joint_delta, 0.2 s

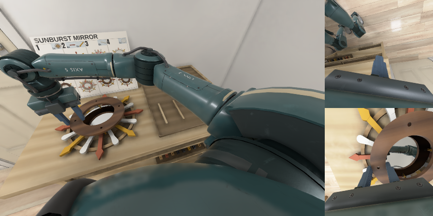R joints 91 -1 -84 65 -91 95 74, 500 61 864, 0 1 -100, -15 -99 -1, 38. L joints 137 74 -123 129 -72 92 7, 327 296 914, -1 -1 -100, 71 71 -2, 0. Torso joints 261. Base. Head -37 46. Camera 94 -49 1190, 56 -42 -72, -61 -80 0

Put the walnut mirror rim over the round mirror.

R497498497494498499498462 L500500500500500500500501 B500500500
